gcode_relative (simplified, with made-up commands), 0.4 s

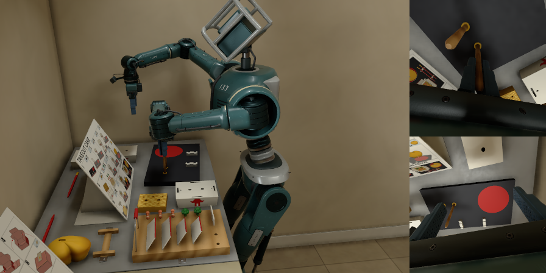R 478 -336 275, 0 0 -100, 1 -100 0, 110. L 357 -144 121, -2 -1 -100, -63 78 0, 9. Base. Camera 350 1414 836, -10 -92 -38, -99 12 -2

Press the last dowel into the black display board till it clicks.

T2 G91 G1 X-0.2 Y-0.3 Z-3.3 A-0.2 B0.1 C0.0 S0.0
